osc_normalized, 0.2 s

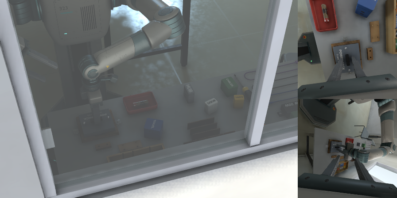R 555 -179 329, 0 71 -71, 0 71 71, 60. L 560 -33 59, 0 0 -100, 100 0 0, 36. Base. Camera 1875 -185 1446, -68 19 -70, 28 96 -1

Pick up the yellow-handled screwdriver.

[0.000, 0.000, 0.000, 0.000, 0.000, 0.000, 0.06, 0.000, 0.088, 0.120, 0.003, 0.002, 0.056, 0.44, 0.000, 0.000, 0.000]
